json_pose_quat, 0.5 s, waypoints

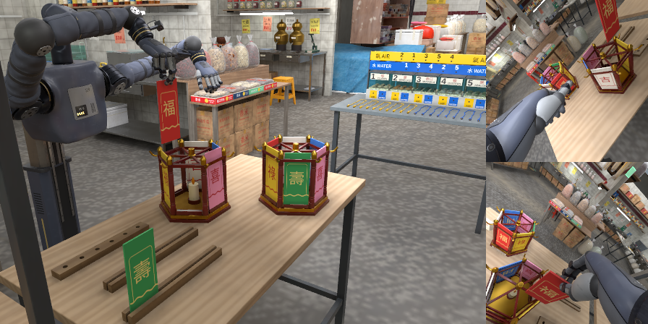R 515 -52 466, 7 -1 -100, 98 -21 7, 0, tips 15 41 125, 24 55 125, 6 55 125, -10 42 56, -22 41 51. L 455 333 351, 0 0 -100, -86 51 0, 0, tips 64 -96 80, 22 -63 93, 5 -64 98, -12 -60 93, -30 -54 80. Base. Camera 1205 -1152 652, -34 87 -34, 93 36 -1
{"right": {"position": [0.515, -0.052, 0.466], "rotation": [0.027, 0.778, 0.628, 0.023], "gripper": 0.000, "thumb": [0.015, 0.041, 0.125], "index": [0.024, 0.055, 0.125], "middle": [0.006, 0.055, 0.125], "ring": [-0.010, 0.042, 0.056], "little": [-0.022, 0.041, 0.051]}, "left": {"position": [0.455, 0.333, 0.351], "rotation": [0.002, -0.494, 0.870, 0.000], "gripper": 0.000, "thumb": [0.064, -0.096, 0.080], "index": [0.022, -0.063, 0.093], "middle": [0.005, -0.064, 0.098], "ring": [-0.012, -0.060, 0.093], "little": [-0.030, -0.054, 0.080]}, "base": [0.000, 0.000, 0.000]}

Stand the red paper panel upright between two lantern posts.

{"right": {"position": [0.467, 0.028, 0.464], "rotation": [0.023, 0.776, 0.630, 0.016], "thumb": [0.017, 0.058, 0.118], "index": [0.022, 0.046, 0.122], "middle": [0.005, 0.047, 0.121], "ring": [-0.010, 0.041, 0.056], "little": [-0.021, 0.041, 0.052]}, "left": {"position": [0.456, 0.332, 0.351], "ring": [-0.012, -0.059, 0.093]}, "base": [0.000, 0.000, 0.001]}
